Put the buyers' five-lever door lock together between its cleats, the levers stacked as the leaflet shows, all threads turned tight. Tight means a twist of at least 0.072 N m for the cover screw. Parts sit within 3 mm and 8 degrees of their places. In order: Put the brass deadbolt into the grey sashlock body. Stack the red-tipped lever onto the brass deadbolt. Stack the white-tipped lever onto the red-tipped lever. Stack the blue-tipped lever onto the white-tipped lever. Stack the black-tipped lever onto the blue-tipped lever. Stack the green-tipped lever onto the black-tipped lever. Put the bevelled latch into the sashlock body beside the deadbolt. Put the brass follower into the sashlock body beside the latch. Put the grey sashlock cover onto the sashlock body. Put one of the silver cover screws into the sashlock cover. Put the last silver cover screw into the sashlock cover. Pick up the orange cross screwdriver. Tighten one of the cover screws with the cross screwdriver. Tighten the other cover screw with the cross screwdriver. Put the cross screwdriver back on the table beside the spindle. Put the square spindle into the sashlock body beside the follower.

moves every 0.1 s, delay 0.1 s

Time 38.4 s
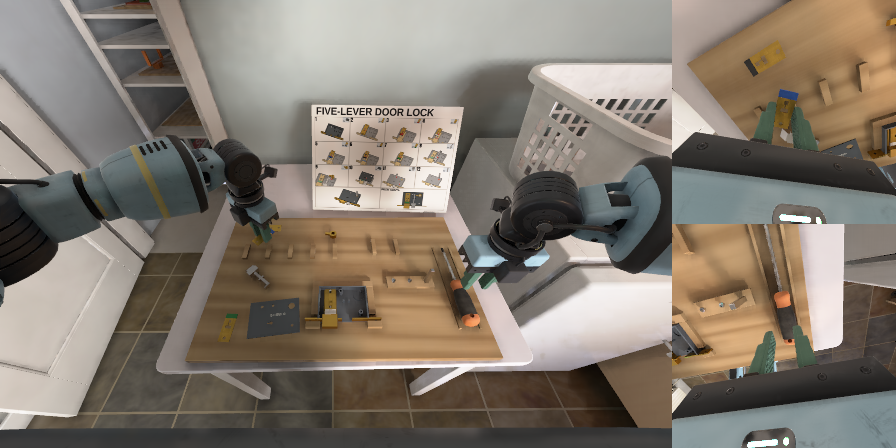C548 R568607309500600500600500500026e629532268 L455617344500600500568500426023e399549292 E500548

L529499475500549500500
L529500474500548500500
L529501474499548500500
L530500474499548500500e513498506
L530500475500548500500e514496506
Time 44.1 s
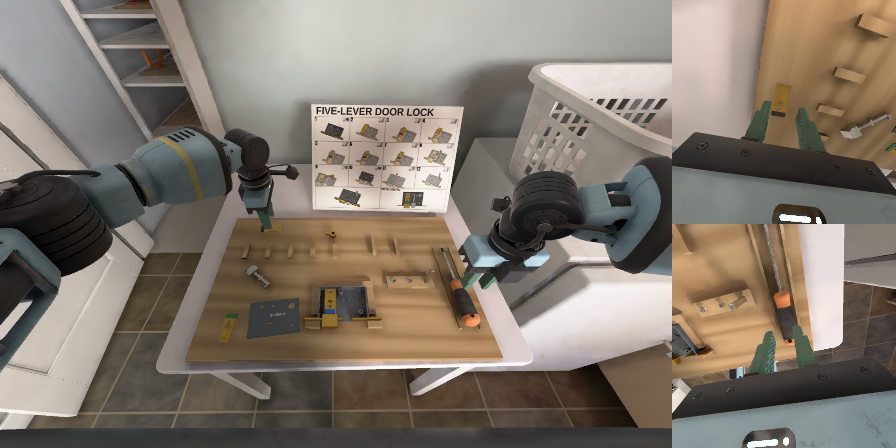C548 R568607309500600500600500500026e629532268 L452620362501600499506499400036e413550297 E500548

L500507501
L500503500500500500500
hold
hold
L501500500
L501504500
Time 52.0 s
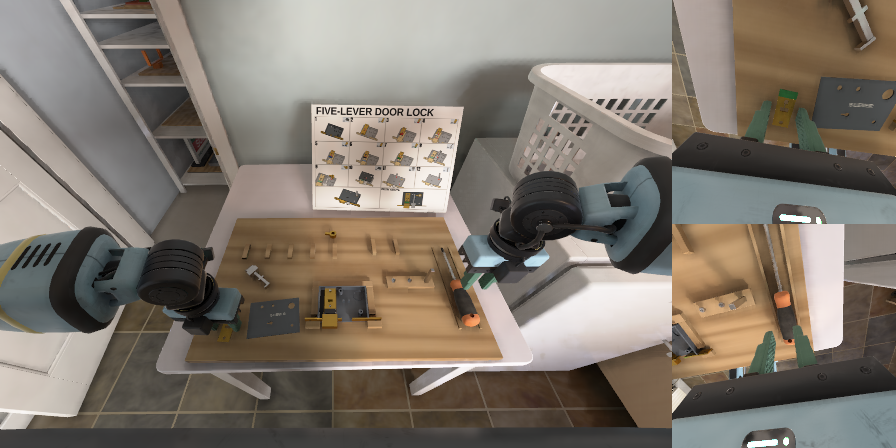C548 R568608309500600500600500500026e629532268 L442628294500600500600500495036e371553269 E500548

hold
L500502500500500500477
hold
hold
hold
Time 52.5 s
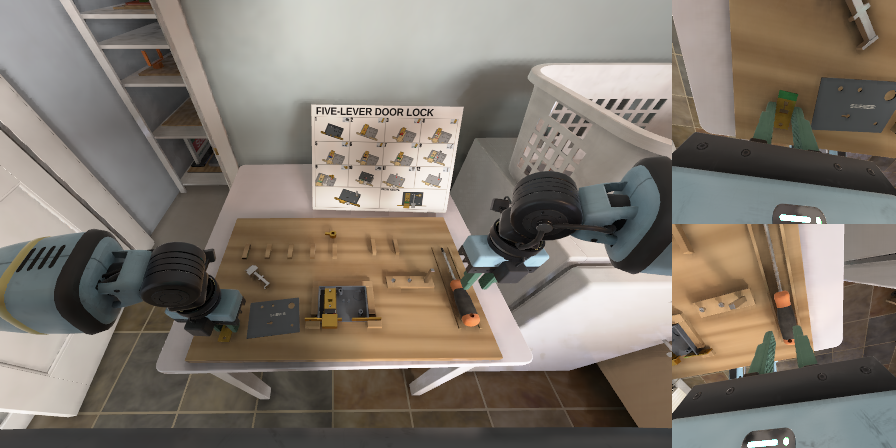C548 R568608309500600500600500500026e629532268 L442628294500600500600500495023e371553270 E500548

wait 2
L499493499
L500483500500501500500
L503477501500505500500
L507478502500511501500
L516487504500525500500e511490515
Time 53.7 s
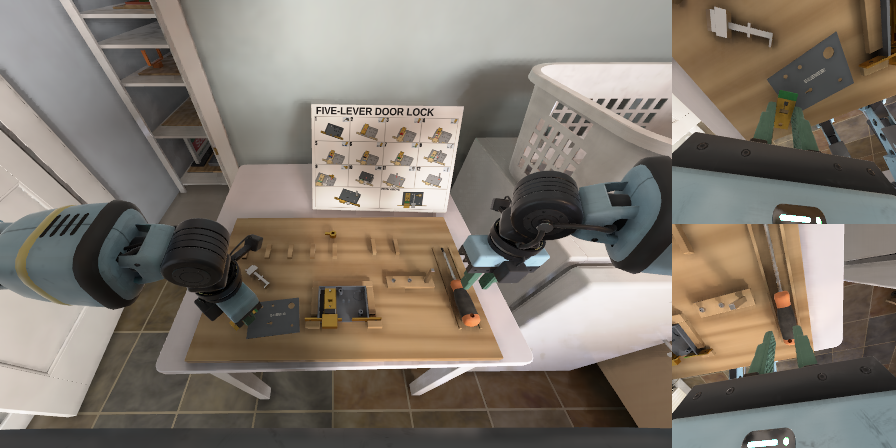C548 R568607309500600500600500500026e629532268 L456619298500600500565500424023e384548283 E500548

L530500508500550500500e527496520
L530500507500550500500e529496519
L529499507501549500500e529496517
L529499507500549500500e528497515
L530500507500550500500e529497514
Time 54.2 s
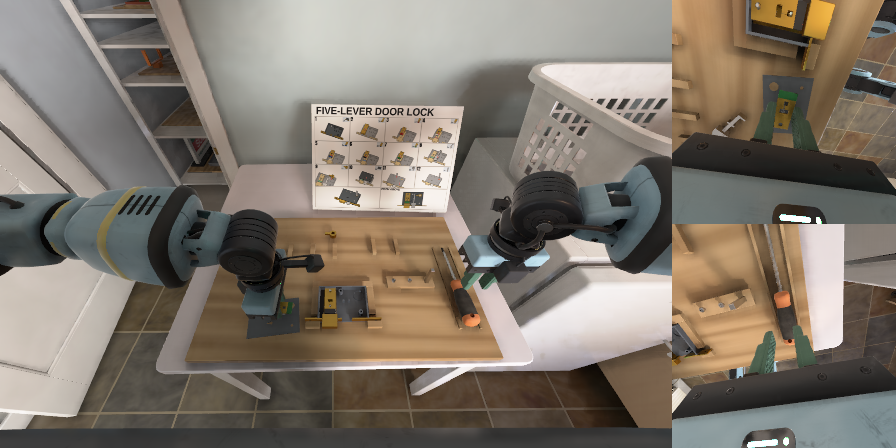C548 R568607309500600500600500500026e629532268 L470619301500600500487500401023e396546291 E500548

L530500507500550500500e530497513
L530500507500550500500e529497511
L529500508501549500500e530496510
L528500507501547500500
L525500506500543500500
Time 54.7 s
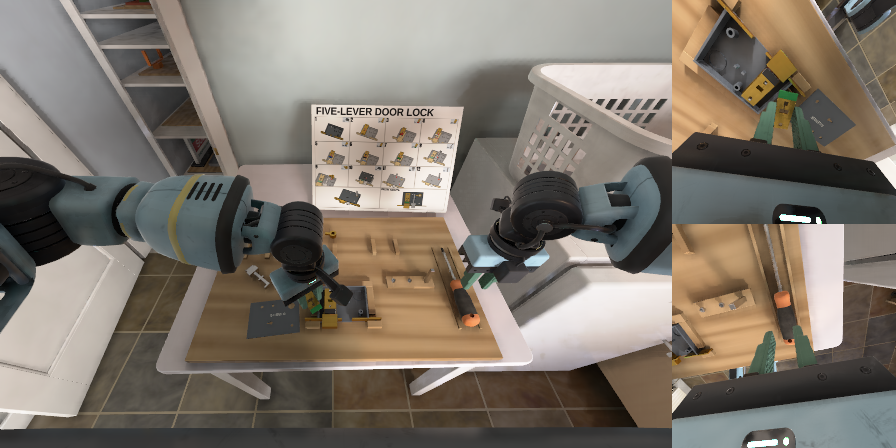C548 R568607309500600500600500500026e629532268 L486619305500600500413500451023e412544298 E500548

L519502505500531500500
L511507502500519500500
L505508501500509499500
L501507501500503499500
L500504500
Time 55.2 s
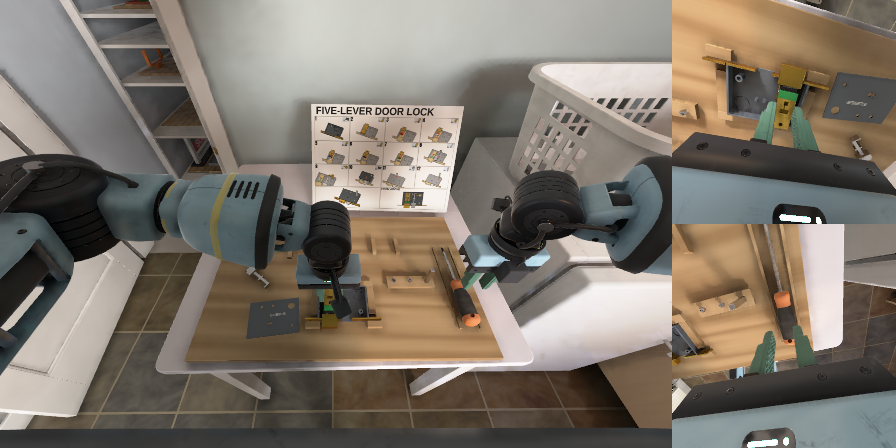C548 R568607309500600500600500500026e629532268 L495621307500600500400500499023e421545300 E500548

hold
L500500500
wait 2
L499501500500500501500
L499503500
L500505500
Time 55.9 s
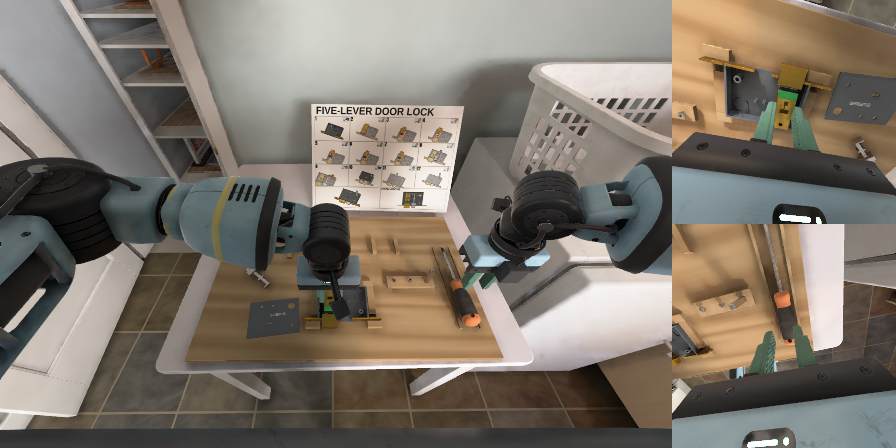C548 R568607309500600500600500500026e629532268 L495622307500600500400500500023e421546300 E500548

L500506500
L500504500
hold
hold
L500500500500500500510
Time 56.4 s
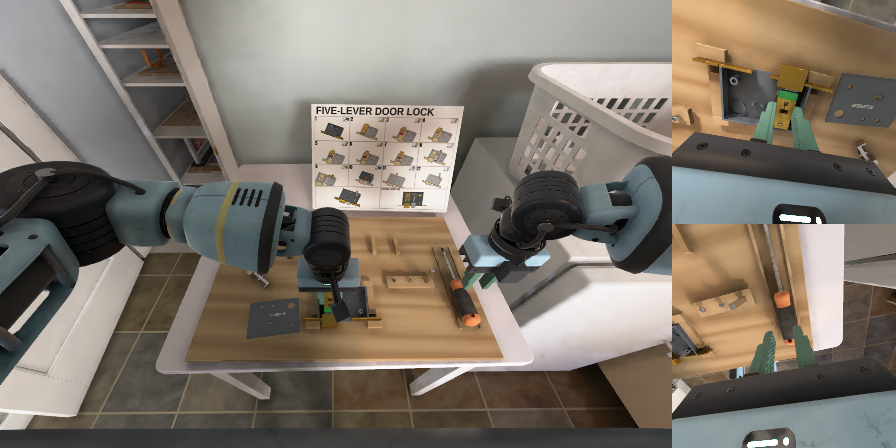C548 R568607309500600500600500500026e629532268 L495624307500600500400500500023e421547300 E500548

L500500500500500500503
hold
hold
L500499500
L500492500
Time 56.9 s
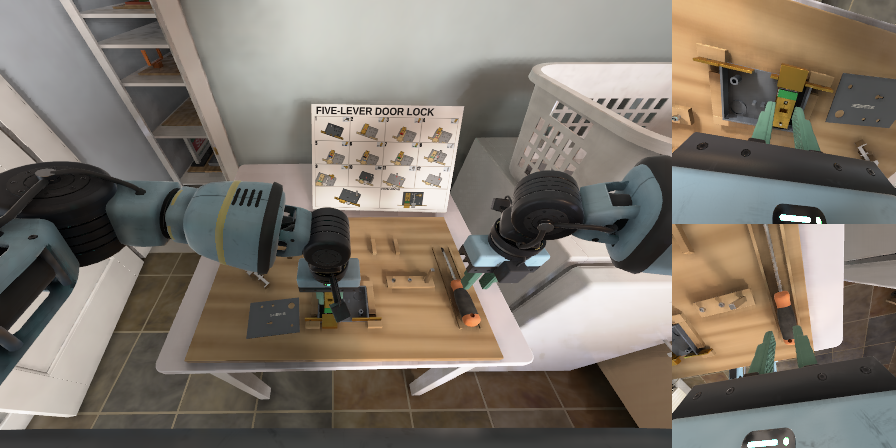C548 R568607309500600500600500500026e629532268 L495624307500600500400500500025e421547300 E500548

L499485500
L494485502500497500500
L487490505500493500493
L475495510500485500500e477493495
L463498514500478500500e469493492
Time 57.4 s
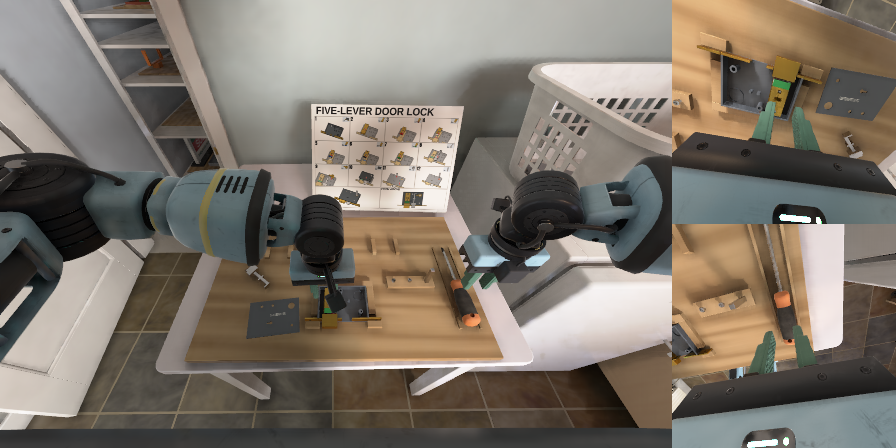C548 R568607309500600500600500500026e629532268 L491618309500600500400500492019e418544299 E500548

L454500518500474500500
L450500520500471500500
L449500520500470500500
L449500520500471500500
L453502518500473500500e468498482
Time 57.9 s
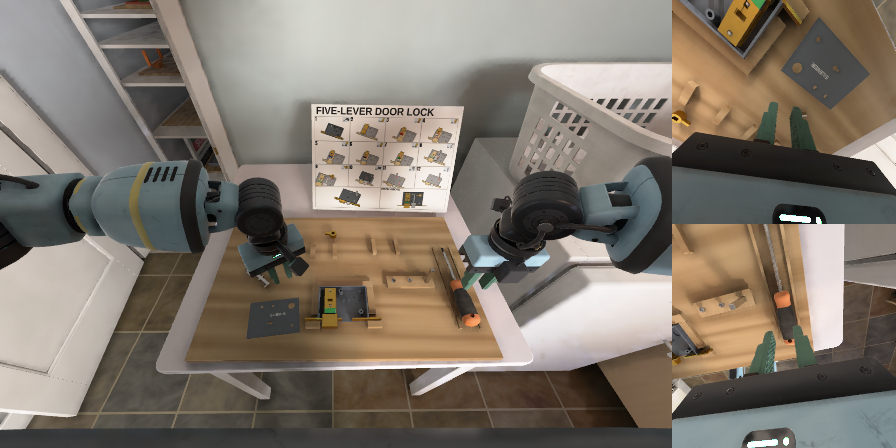C548 R568607309500600500600500500026e629532268 L466618319500600500417500444019e398543292 E500548

L460503515500477500500e476498485
L473507511500485500500e485501490
L486511505500492500500
L495510502
L500507501
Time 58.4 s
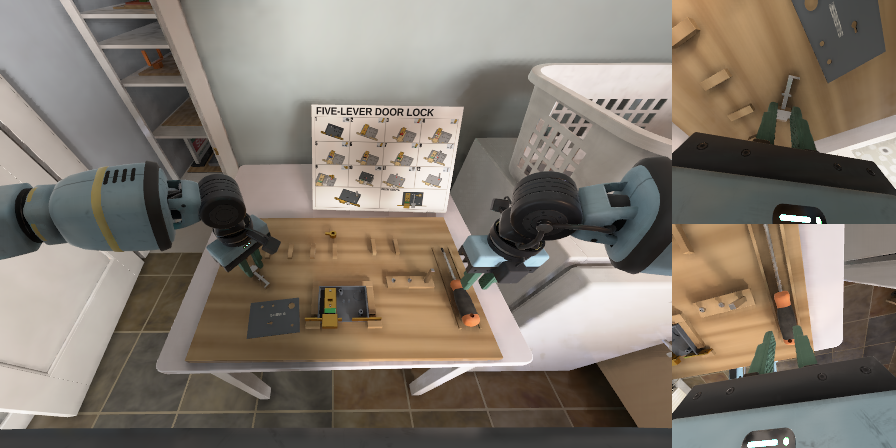C548 R568608309500600500600500500026e629532268 L450622325500600500438500421019e387544286 E500548

L501504500
hold
hold
L502502498
L504504496
L503508497
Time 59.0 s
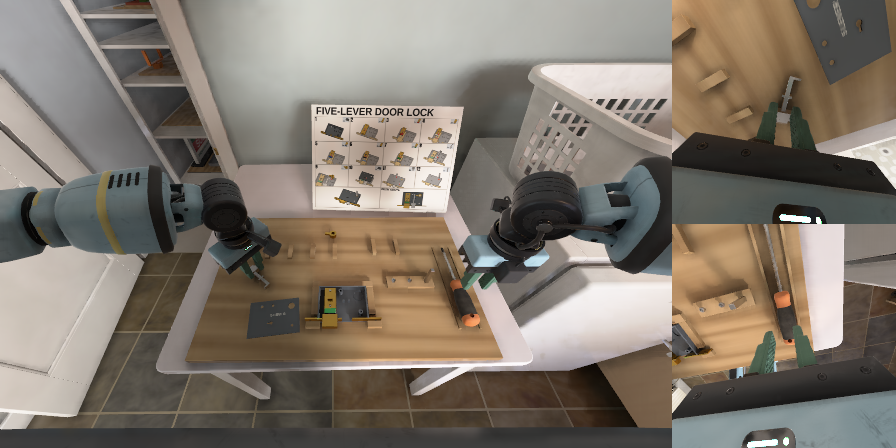C548 R568608309500600500600500500026e629532268 L451624324500600500438500422019e388545286 E500548

L500510499
L498511501
L497509502500499500500
L498505502
hold
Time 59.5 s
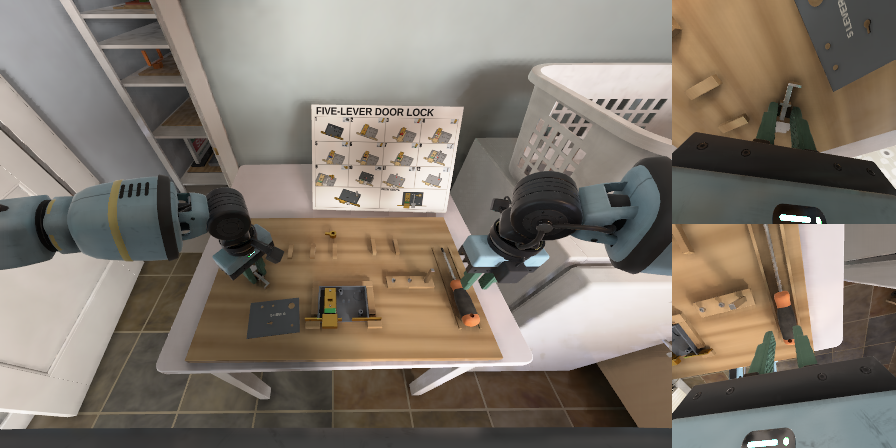C548 R568608309500600500600500500026e629532268 L451628324500600500438500421019e388548286 E500548

hold
L499502501500500501481
hold
hold
hold
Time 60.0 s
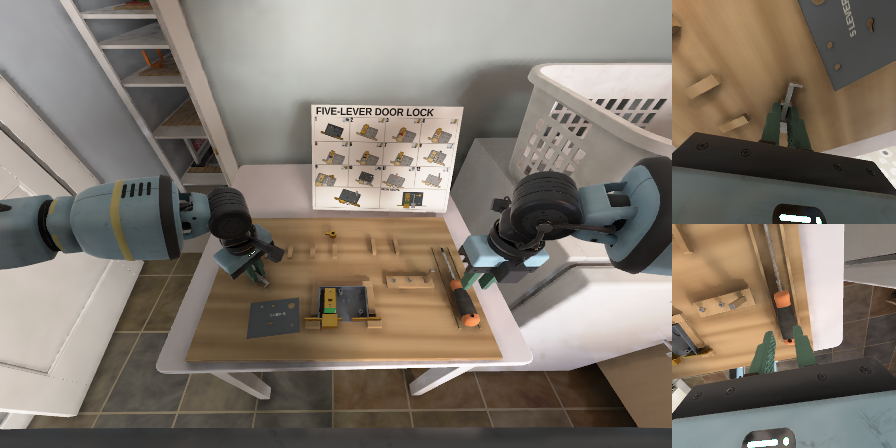C548 R568608309500600500600500500026e629532268 L451628324499600500439499421006e389548286 E500548

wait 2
L499492500500500500500
L500483499
L504477499501496500500
L509478496500490500500e503488503
L521486492500476500500e511492508
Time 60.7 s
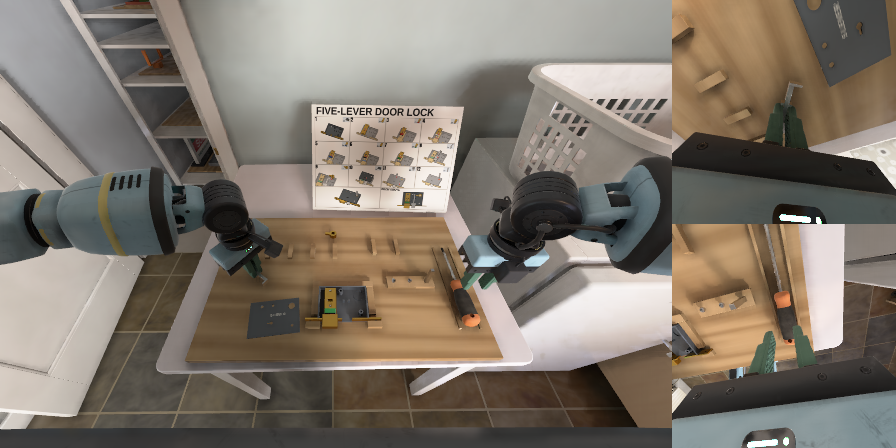C548 R568607309500600500600500500026e629532268 L452621324500600500442500418005e388544286 E500548

L531495488500463500500e517500511
L537499486500457499500e522504513
L538500485500454499500e524505513
L538501485500453499500e527506513
L539500485500453500500e529505513
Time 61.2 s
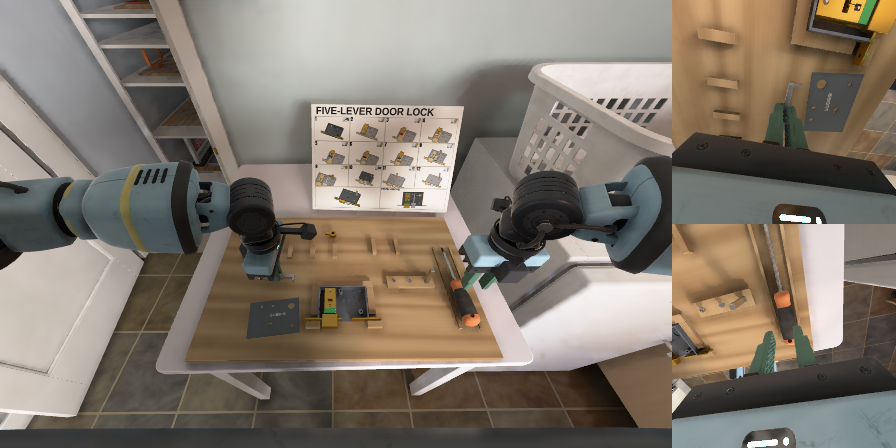C548 R568607309500600500600500500026e629532268 L467619318500600500502500400005e397544292 E500548

L539500484500454500500e530506512
L539500484500454499500e530508510
L539500485500452499500e531508509
L539500485500451499500e534508508
L537500485500454500500e532509506
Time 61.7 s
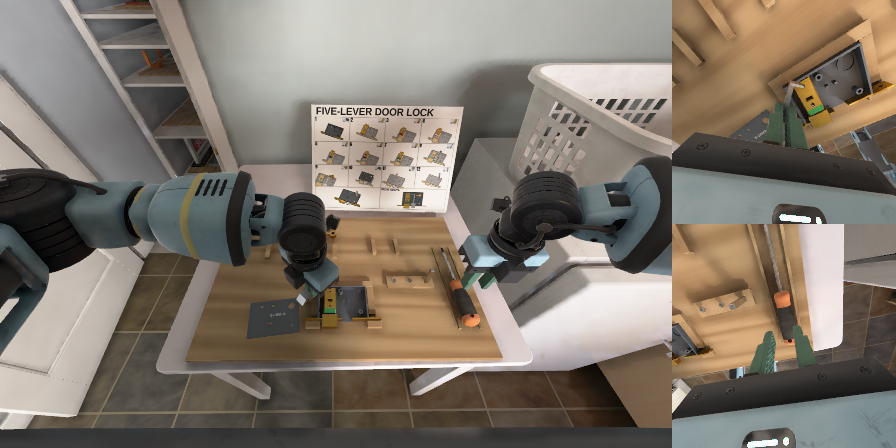C548 R568607309500600500600500500026e629532268 L488619310500600500578500437005e414548298 E500548

L535500486500458500500e532507505
L526504490500469499500
L514507494500482499500
L505509497500491500500
L502508499
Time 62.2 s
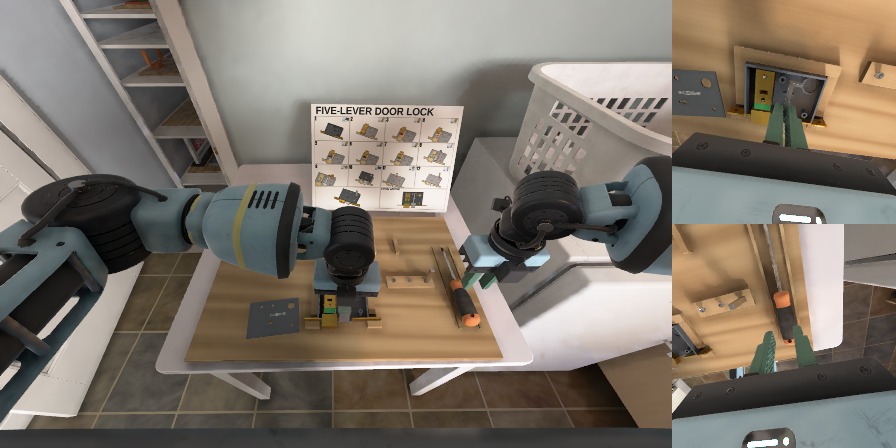C548 R567607309500600500600500500026e629532268 L503620304500600500600500497005e427552300 E500548

L501505500
L500502500
hold
hold
L500501501500499499500
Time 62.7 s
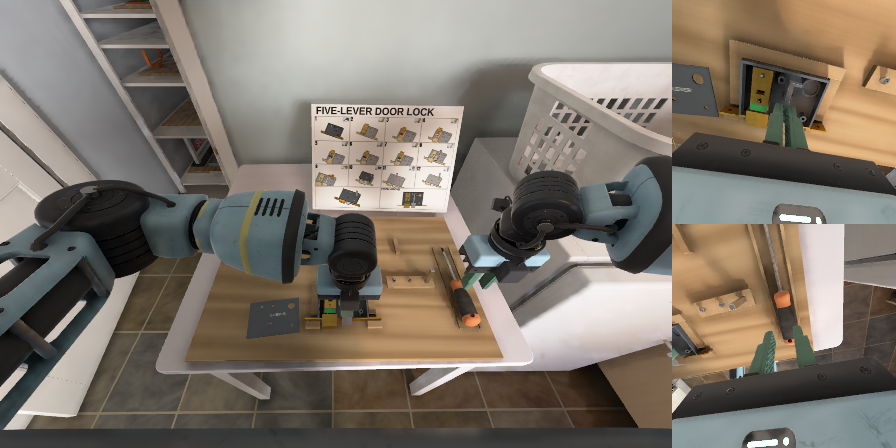C548 R568607309500600500600500500026e629532268 L504623303499600500600501500005e428554300 E500548

L501502502
L500502502
L499502500
L499502500
L501501500
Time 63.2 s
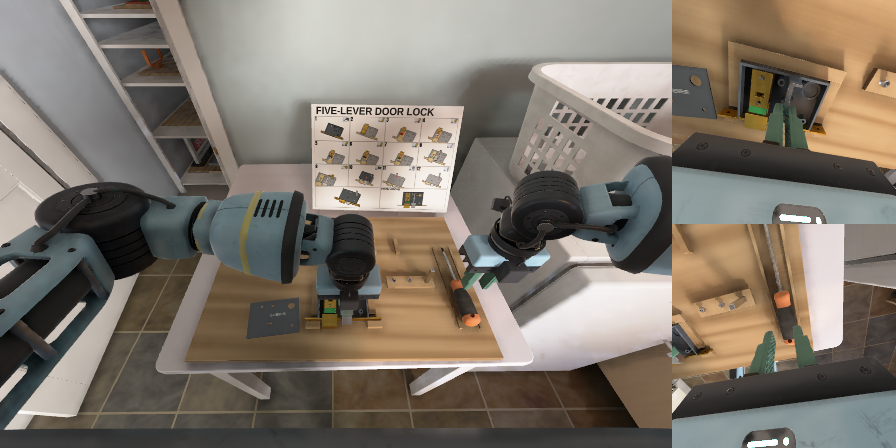C548 R568607309500600500600500500026e629532268 L504624304500600500600500501005e428555300 E500548

L501501500
L502501500
L500501500
L499501499
hold
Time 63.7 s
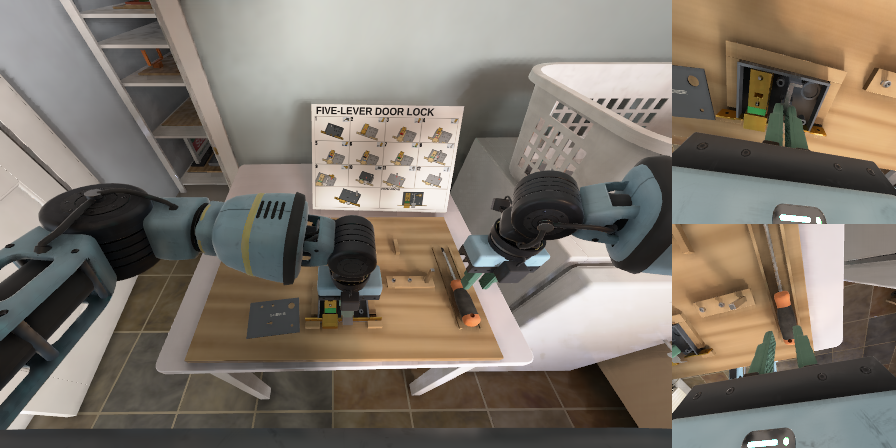C548 R568607309500600500600500500026e629532268 L504624304500600500600500500005e428555300 E500548

L499500499
hold
L500501500
L501502500
L501502500
L500504500
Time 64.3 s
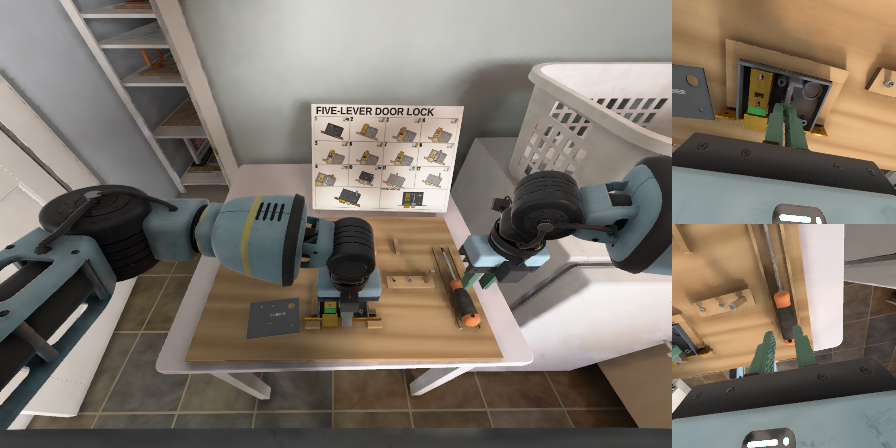C548 R568607309500600500600500500026e629532268 L504625303500600500600500501005e428555299 E500548

L499506501
L499505501
hold
hold
L500501500500500500510
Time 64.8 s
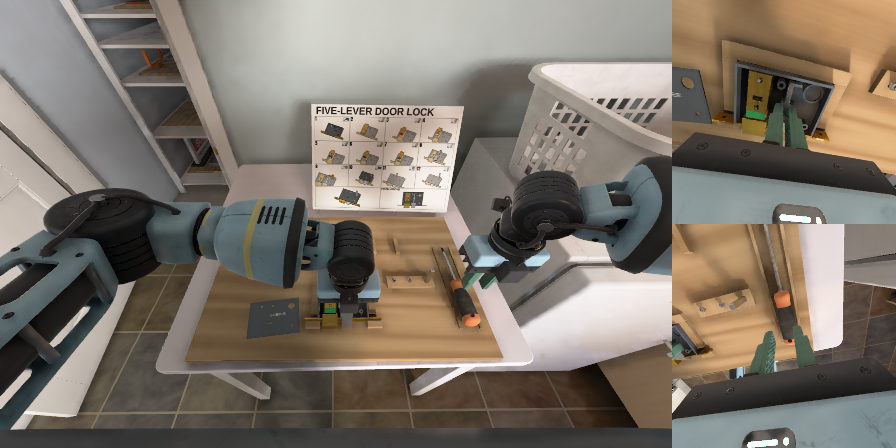C548 R568607309500600500600500500026e629532268 L504627304500600500600500501005e428557299 E500548

L500501500500500500508
hold
hold
L500499500
L500492500
L500484500
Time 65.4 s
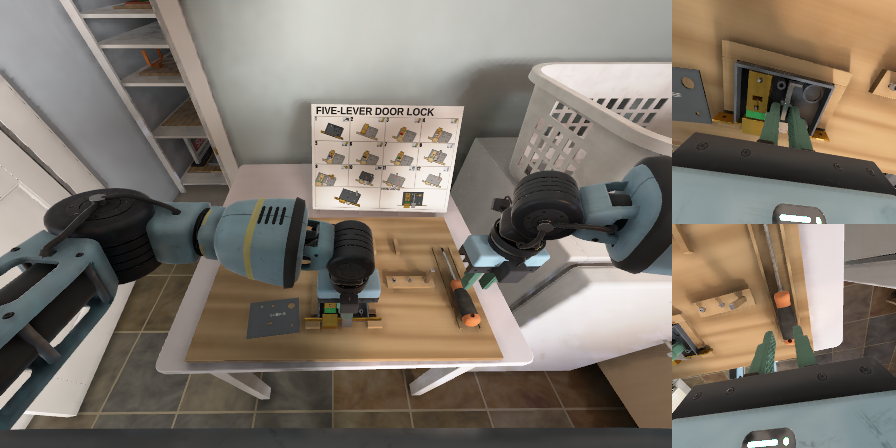C548 R568607309500600500600500500026e629532268 L504627304500600500600500501013e428556299 E500548

L500480502500503500500
L499480507500507500517
L497487519500518500500e500486502
L495495532500530500500
L494499540500538501500
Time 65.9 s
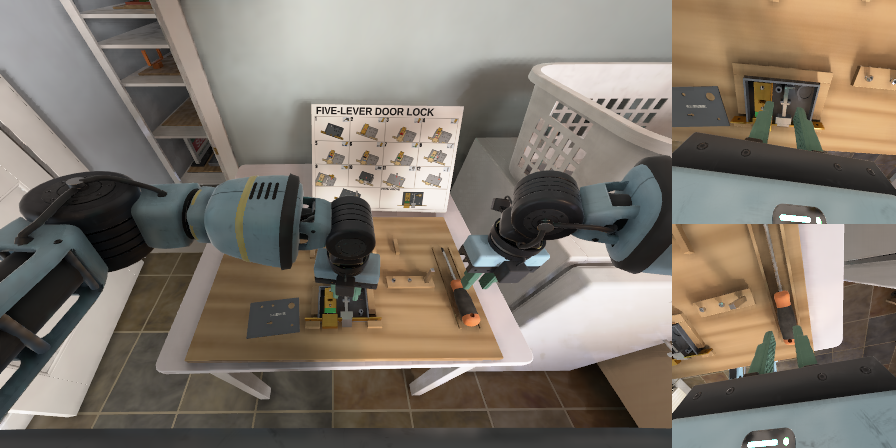C548 R568607309500600500600500500026e629532268 L503618310500600500598500481030e427551300 E500548

L494499543500541500500
L494499543500541500500
L494500542501540500500e509497501
L494500541501541500500e512497501
L494500541501541500500e514499501
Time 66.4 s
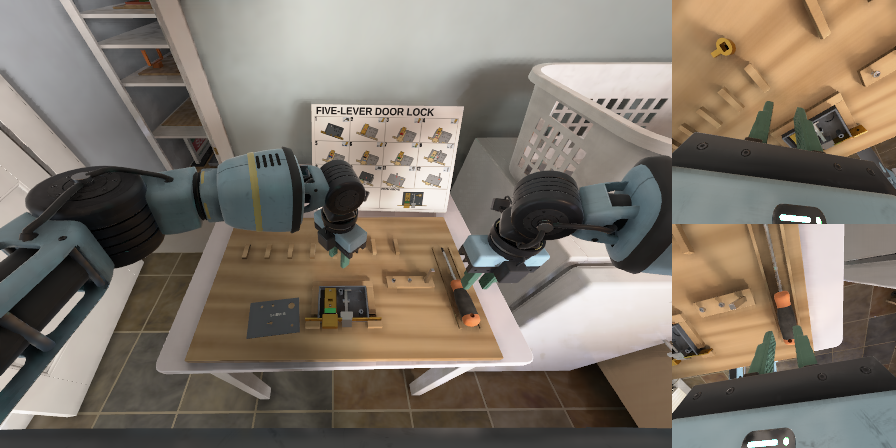C548 R568607309500600500600500500026e629532268 L499618335500600500553500415030e431549301 E500548

L493501540500540500500e518501501
L494500540500538500500
L495500536501535500500
L496502526501527500500
L497503517501517500500
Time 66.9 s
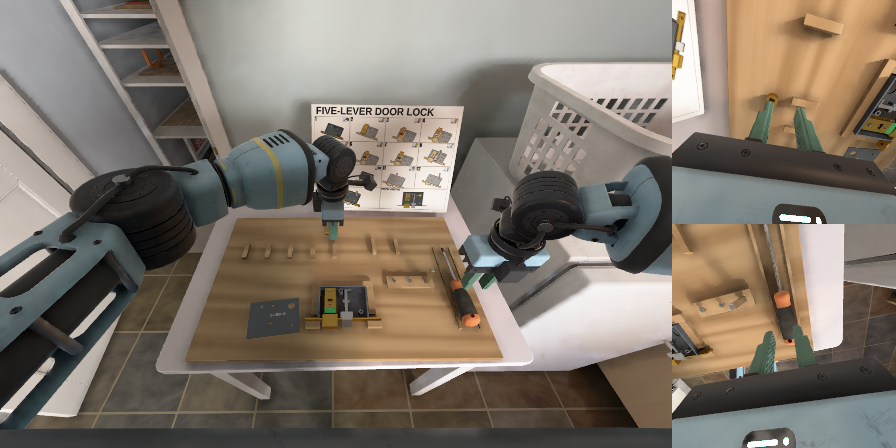C548 R568607309500600500600500500026e629532268 L496619354500600499491499400030e442550300 E500548

L499504509501509500500
L500505503
L500504501
hold
hold
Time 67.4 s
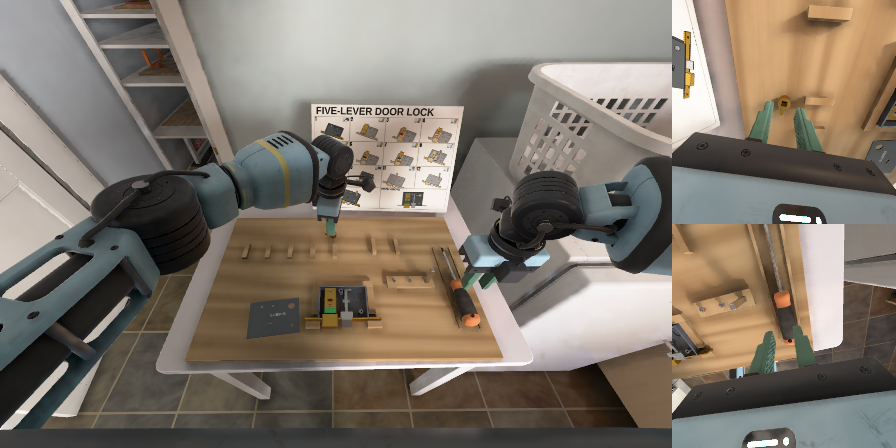C548 R568607309500600500600500500026e629532268 L496620356500600500483500401030e445552300 E500548

L501501499
L501506499
L501511499500499501500
L500512500
L500510500
L500506500
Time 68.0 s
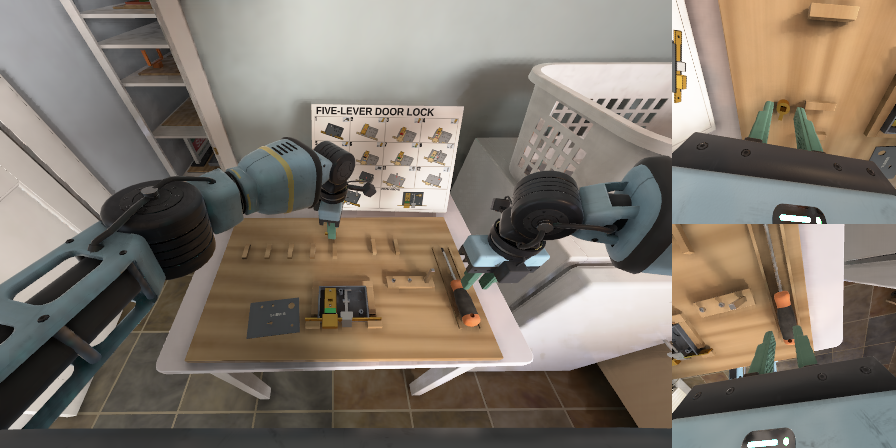C548 R568607309500600500600500500026e629532268 L496624356499600500484500401030e446554299 E500548

hold
hold
L500500500500500500479
hold
hold
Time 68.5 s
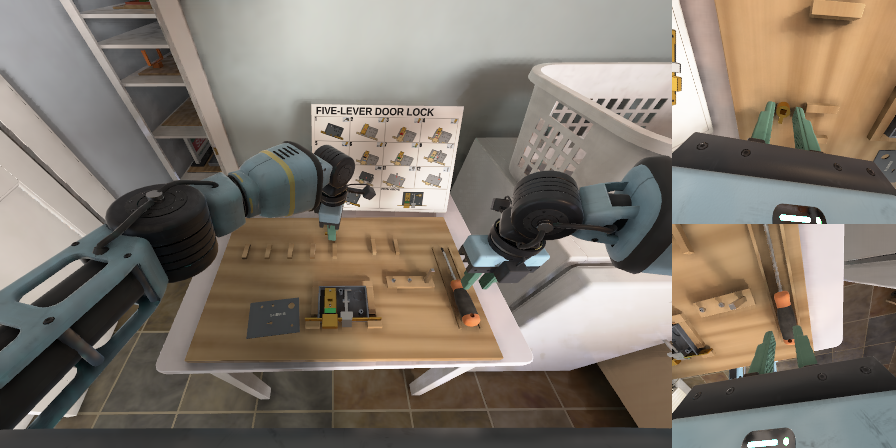C548 R568607309500600500600500500026e629532268 L496625356499600500484500401018e447555299 E500548

hold
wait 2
L500491500
L500483500
L501478497
L503480490500499500500e488485503
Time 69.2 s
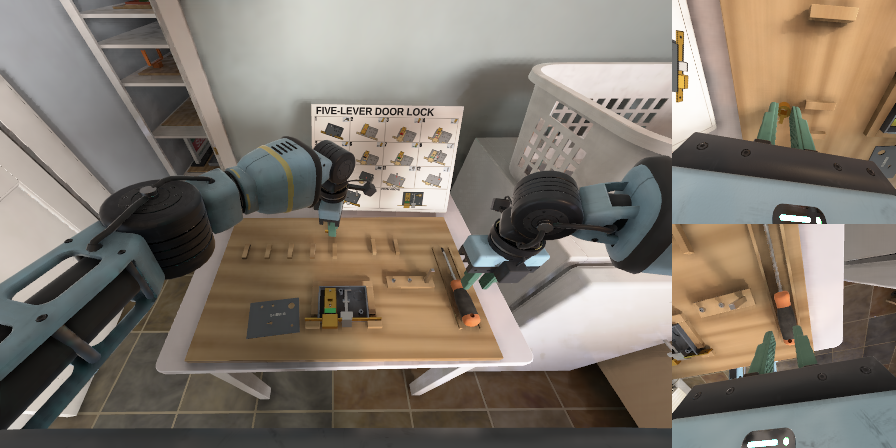C548 R568607309500600500600500500026e629532268 L496622356500600500484500401017e446553300 E500548

L508486477500497500500
L512495463500495500500
L516500454499495500500
L518500450499494500500e488497500
L518500448499494500500e493497500
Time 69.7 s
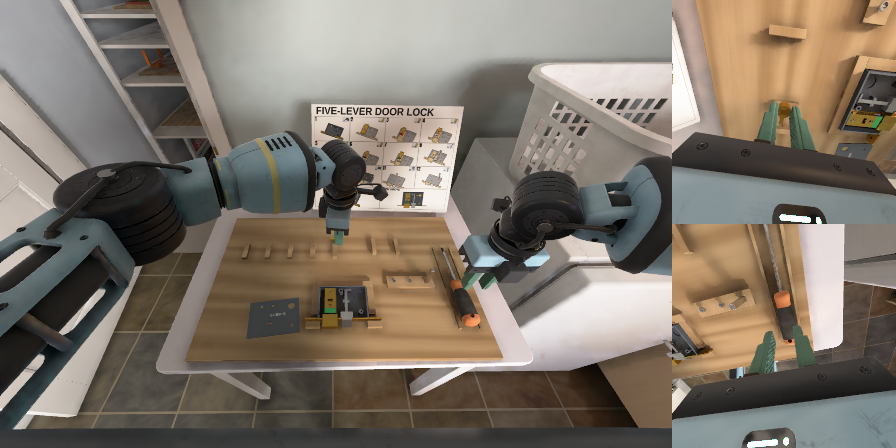C548 R568607309500600500600500500026e629532268 L501616341499600501490500401017e437548301 E500548

L518500448500494500500e497498500
L516501453499495500500e501500500
L514502460499496500500
R500500500 L509505474499497500500
L505508486
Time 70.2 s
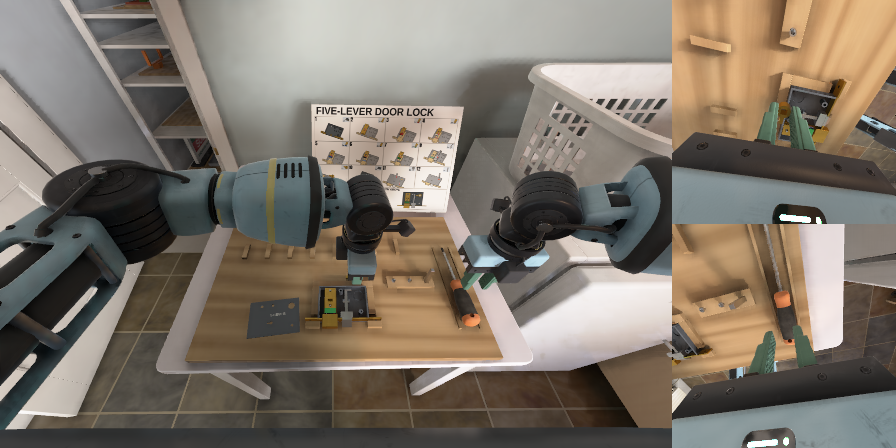C548 R568607309500600500600500500026e629532268 L510616316499600500500500400017e436548301 E500548

L502509494
L501508498
hold
hold
hold
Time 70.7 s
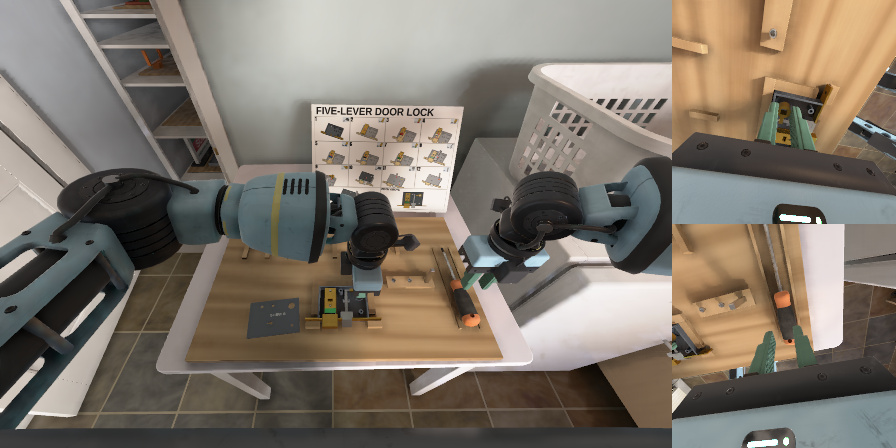C548 R568608309500600500600500500026e629532268 L511620312499600499501499400017e437550301 E500548

L500501500
L500503500501500500500
L500505500
L500506500
L500507500
L500507500
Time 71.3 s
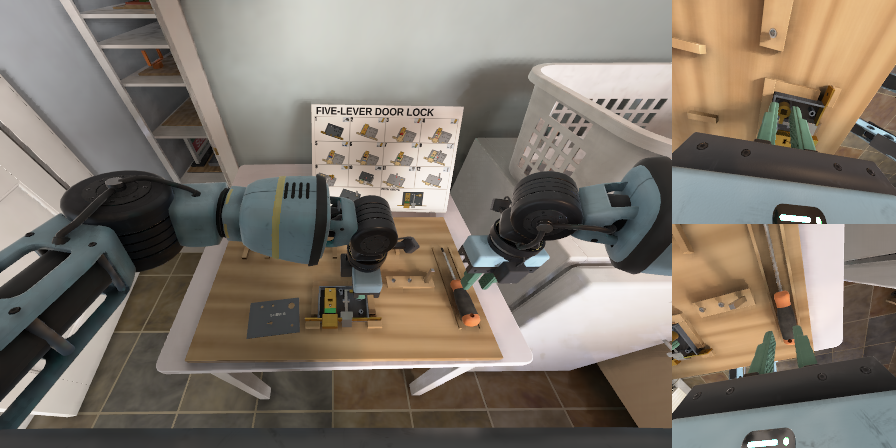C548 R568608309500600500600500500026e629532268 L511622312499600500501500400017e437552300 E500548

hold
hold
L500500500
hold
L500500500500500500510
L500500500500500500508
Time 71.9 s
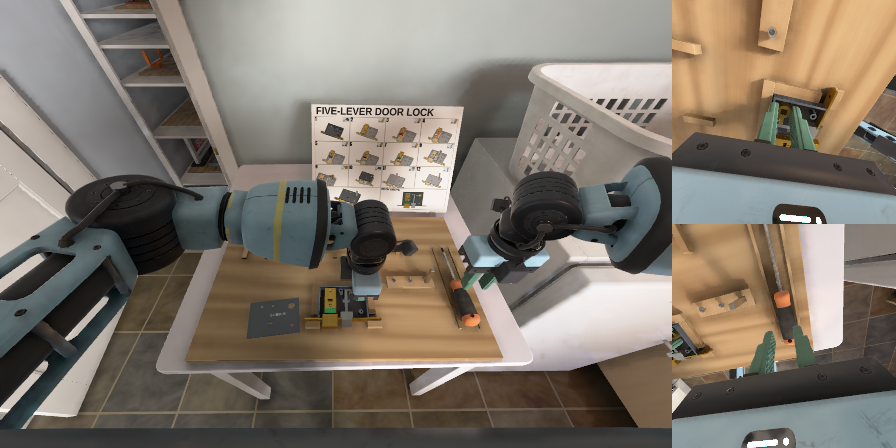C548 R568608309500600500600500500026e629532268 L511624312500600500501500400017e437552300 E500548

hold
hold
L500499500
L500492500
L499486500
L494486499
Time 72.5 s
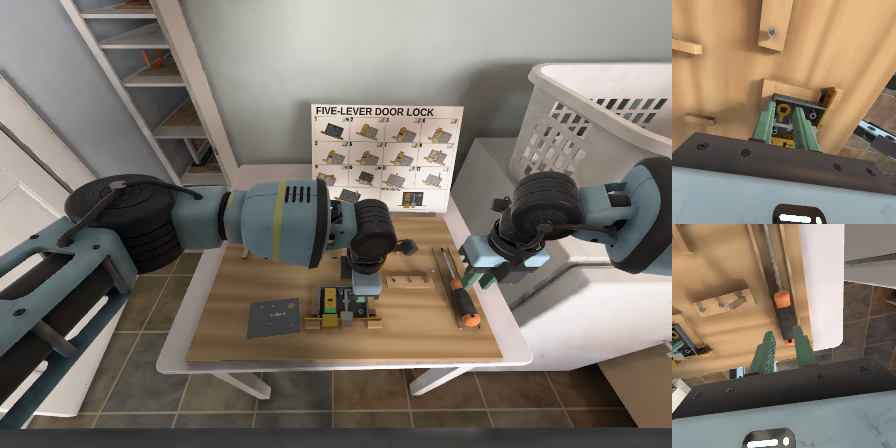C548 R568608309500600500600500500026e629532268 L511622312500600500501500400025e437552300 E500548

L486491497500499500540
L473496493500498500540e473493500
L462499490500497500540e463493498
L453500488499497500540e453496494
L449500487499497500530e449497490
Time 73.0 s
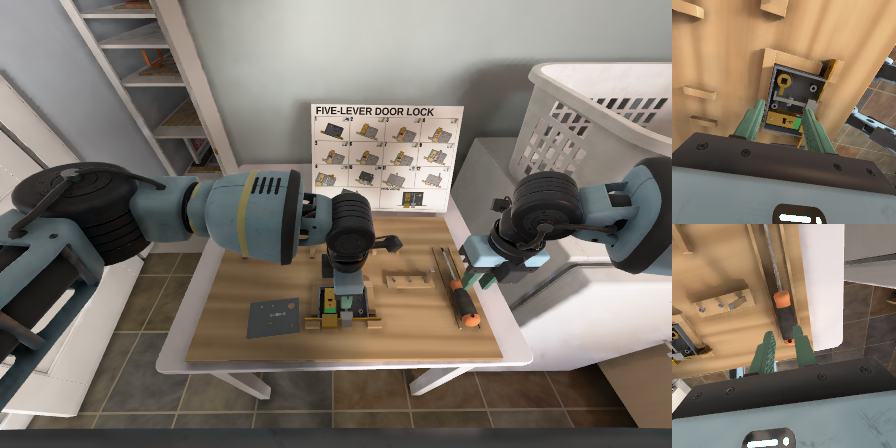C548 R568607309500600500600500500026e629532268 L501618309500600501504501400060e425548300 E500548

L447501486500496500500e448497486
L447500487500496500500e450495483
L451500488499497500500
L457502489499497500500
L471506492
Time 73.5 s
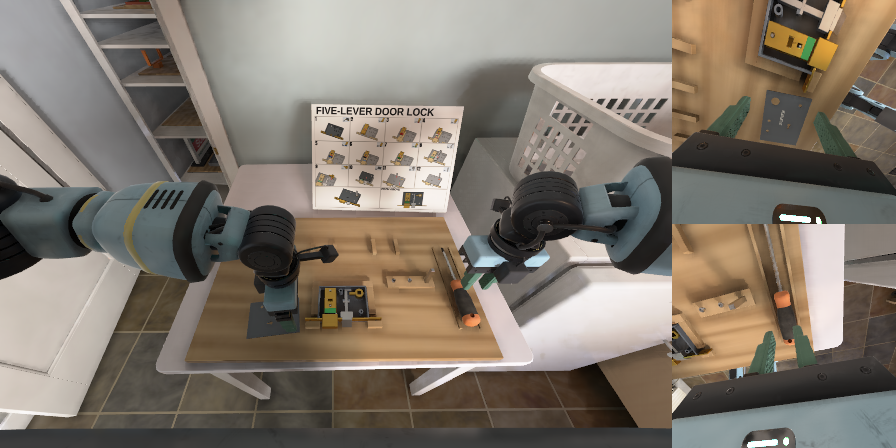C548 R568607309500600500600500500026e629532268 L473618302500600500510500401090e398546292 E500548

L485509496500499501500
L495509499
L498507500
L499504500
hold
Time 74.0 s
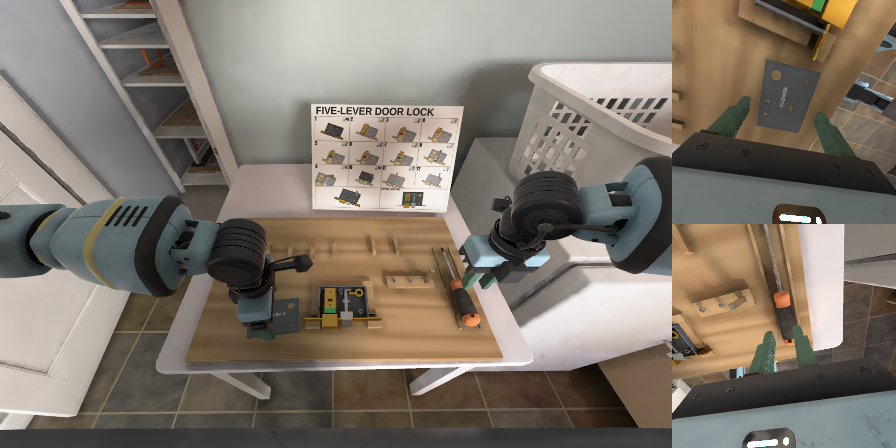C548 R568607309500600500600500500026e629532268 L465622300500600500512500401090e391548288 E500548

hold
L502508500
L502515499
L501516499
L501513500
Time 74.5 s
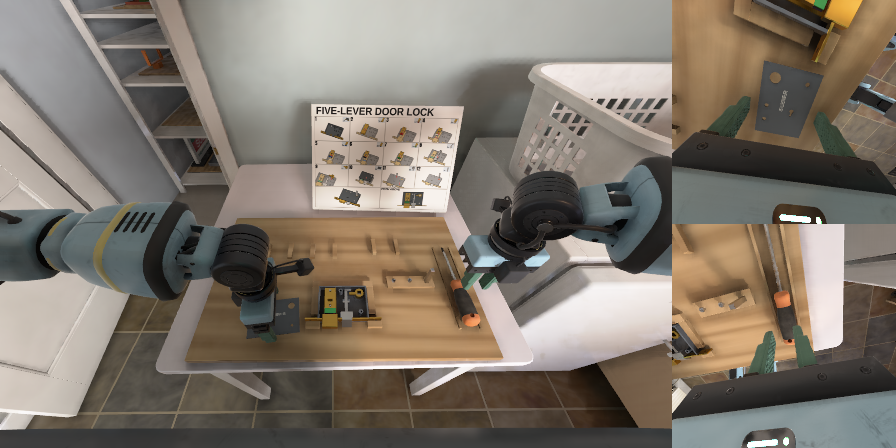C548 R568607309500600500600500500026e629532268 L465625299500600500512500401090e391550288 E500548

L501508500
hold
L500504499500500500476
hold
hold
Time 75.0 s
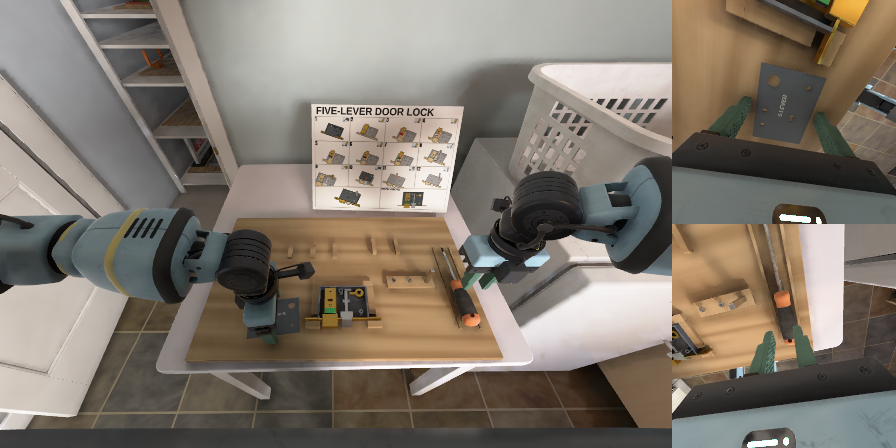C548 R568607309500600500600500500026e629532268 L465628299500600499512499401082e392551288 E500548

hold
hold
hold
L500495500
L500486500
L504478501e500486502
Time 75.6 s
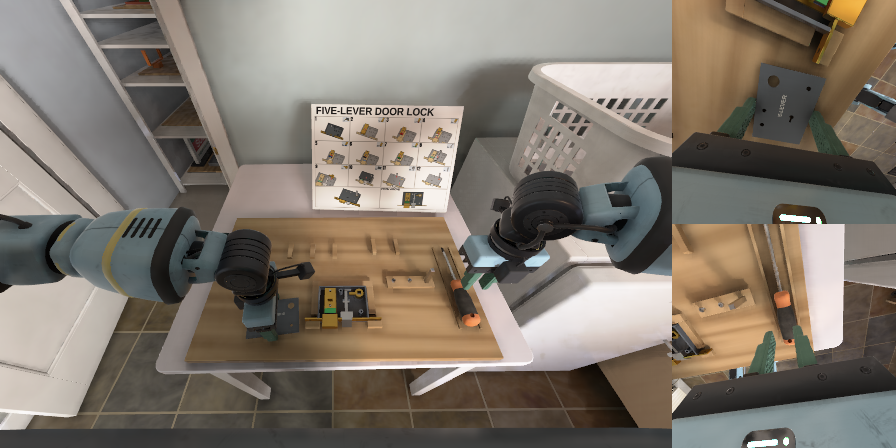C548 R568607309500600500600500500026e629532268 L465626299500600500512500401076e392551288 E500548

L510476501500501500500e507485506
L525484504500503500500e522491513
L540494508500504500500e537499519
L550498510500504500500e548503521
L554500510500505500500e552503519
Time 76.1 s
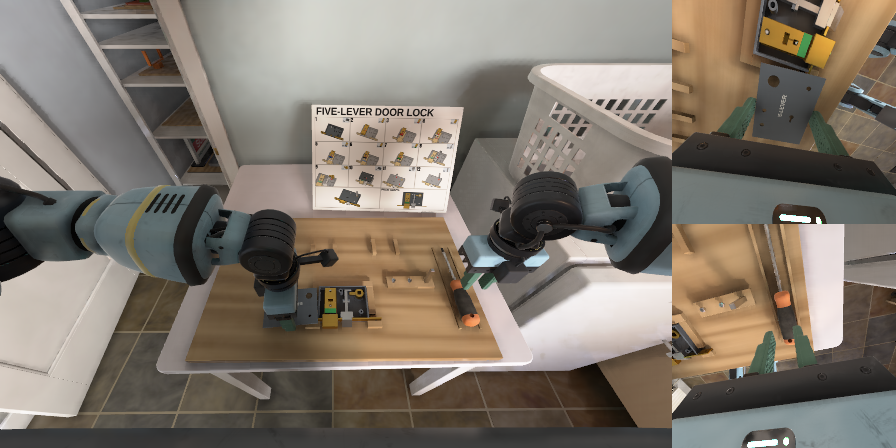C548 R568608309500600500600500500026e629532268 L478619302500600500508500400076e401547293 E500548

L552499510500505500500
L547499509500504499500
L533503506501503499500
L519507504
L508508502
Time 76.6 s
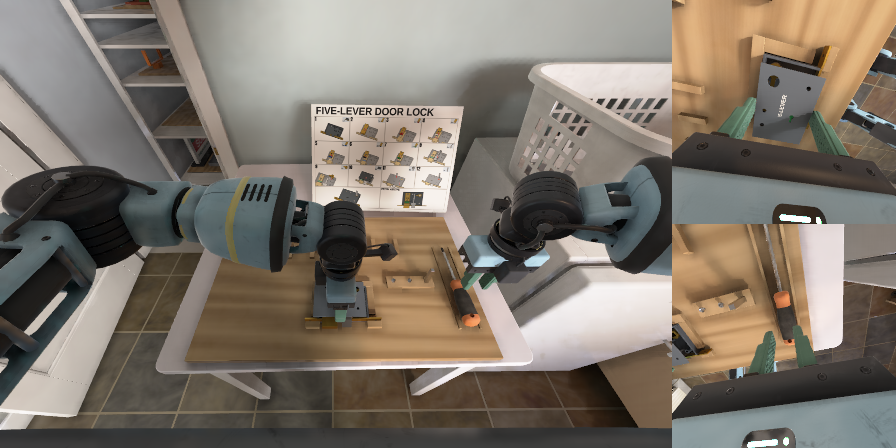C548 R567607309500600500600500500026e629532268 L501620306500600500500500400076e425549300 E500548

L502507501
hold
hold
hold
L499501499500500502500
L498502499499500504500
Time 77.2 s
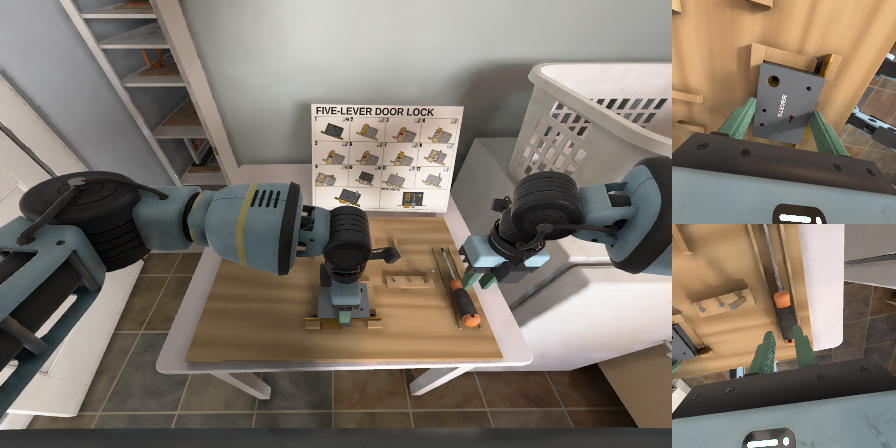C548 R568607309500600500600500500026e629532268 L502622307500600500501500400076e427551300 E500548

L499502500
L499502500500500502500
L500502500
L503501500
L504501500
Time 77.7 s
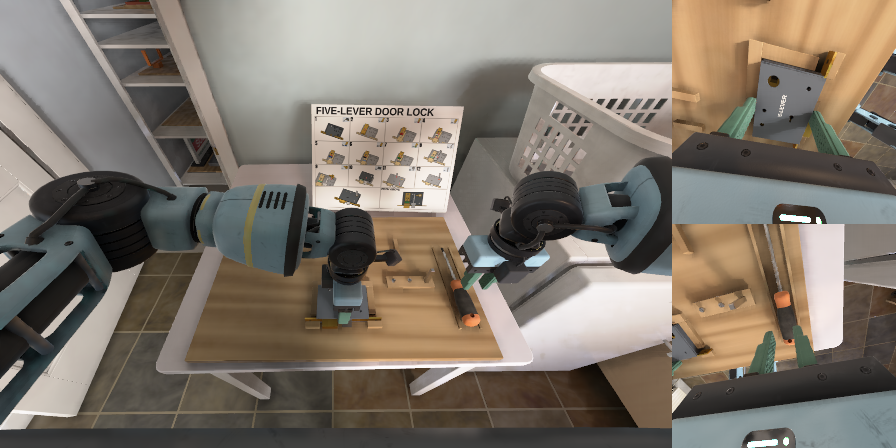C548 R568607309500600500600500500026e629532268 L502623307496600500500500400076e429551300 E500548

L503500500500500499500
L502500500500500498500
L502501500500500497500
L501501500500500497500
L501501500500500497500
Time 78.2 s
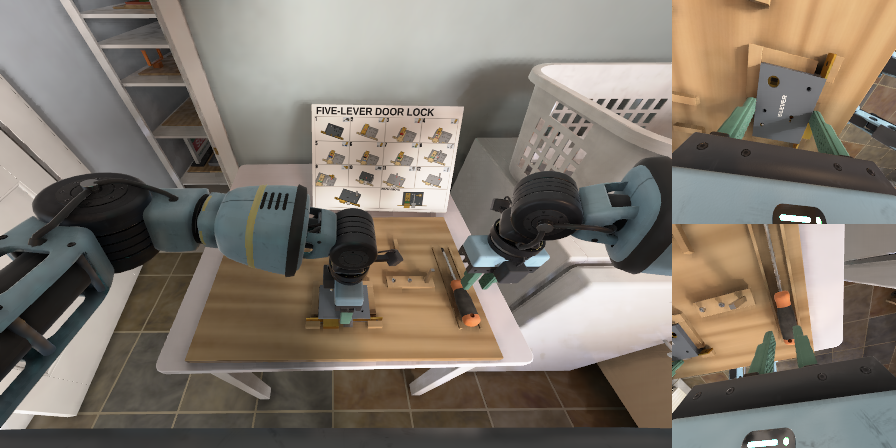C548 R568607309500600500600500500026e629532268 L503624307498600500500500400076e429552300 E500548

L501501500
hold
L500501500
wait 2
R498498501500495500500 L499501500500500500510
R495495502500488500494 L499499500500500500507
